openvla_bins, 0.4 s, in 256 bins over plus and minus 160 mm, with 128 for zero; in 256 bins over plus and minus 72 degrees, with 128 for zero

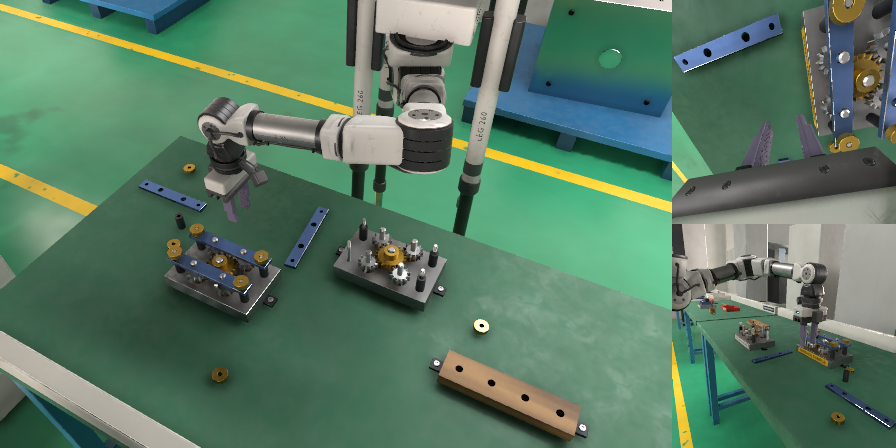R -203 -31 1123, 1 69 72, -46 65 -61, 34. Base. Camera 887, -1 -69 -73

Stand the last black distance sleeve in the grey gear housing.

56 123 149 128 128 128 79 128 128 128
